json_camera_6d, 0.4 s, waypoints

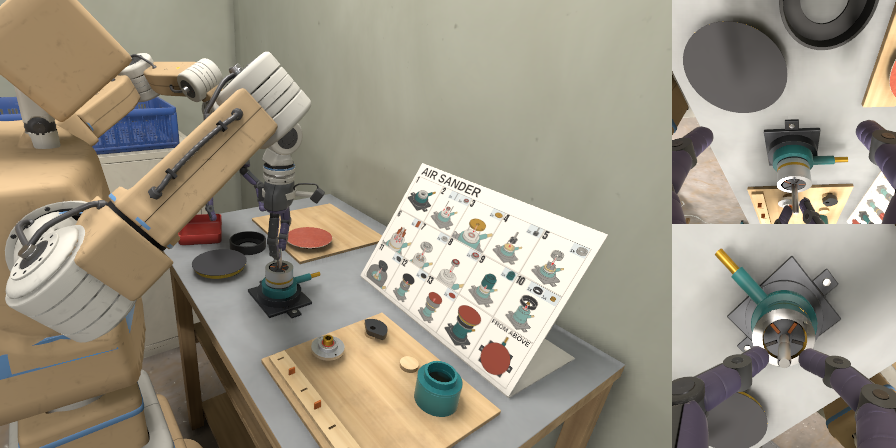R -115 50 860, -5 91 41, -17 40 -90, 21, tips 0 -19 146, 0 19 147. L -230 -33 991, 14 98 13, 83 -19 53, 106, tips 0 61 146, 0 -61 147. Base. Camera 524, 5 -91 -41
{"right": {"position": [-0.115, 0.050, 0.860], "rotation": [0.985, 0.118, -0.129, -0.166, 0.398, -0.902], "gripper": 0.021, "thumb": [0.000, -0.019, 0.146], "index": [0.000, 0.019, 0.147]}, "left": {"position": [-0.230, -0.033, 0.991], "rotation": [-0.541, -0.034, 0.840, 0.829, -0.188, 0.526], "gripper": 0.106, "thumb": [0.000, 0.061, 0.146], "index": [0.000, -0.061, 0.147]}, "base": [0.000, 0.000, 0.000]}

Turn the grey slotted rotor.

{"right": {"position": [-0.115, 0.050, 0.861], "rotation": [0.486, 0.382, -0.786, -0.872, 0.158, -0.463], "gripper": 0.021, "thumb": [0.000, -0.019, 0.146], "index": [0.000, 0.019, 0.146]}, "left": {"position": [-0.230, -0.033, 0.991], "rotation": [-0.541, -0.034, 0.840, 0.829, -0.188, 0.526], "gripper": 0.106, "thumb": [0.000, 0.062, 0.146], "index": [0.000, -0.061, 0.147]}, "base": [0.000, 0.000, 0.000]}
